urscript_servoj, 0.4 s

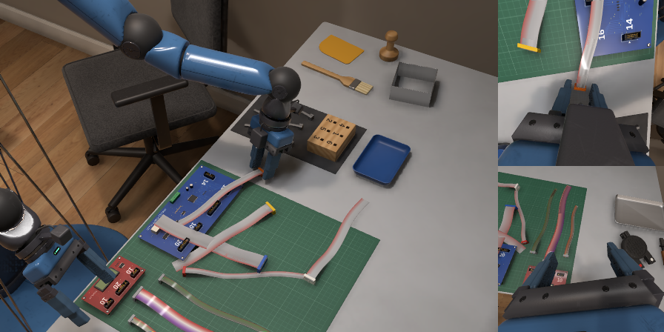R joints 1 -7 122 0 -70 163, 533 -223 938, 71 -1 -71, 19 -96 20, 94. L joints 11 40 43 13 -93 -126, 619 272 821, -11 -26 -96, -91 40 0, 36. Torso joints 695. Camera 1088 -629 1946, -33 59 -74, 89 45 -4
servoj([0.0194, -0.1223, 2.1354, 0.0076, -1.2300, 2.8425]) # right
rq_move(0) # right
servoj([0.1993, 0.7061, 0.7564, 0.2321, -1.6276, -2.1923]) # left
rq_move(157) # left
set_torso([0.695])

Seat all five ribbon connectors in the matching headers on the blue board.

servoj([0.1996, 0.7071, 0.7561, 0.2323, -1.6286, -2.1924]) # left
rq_move(255) # left
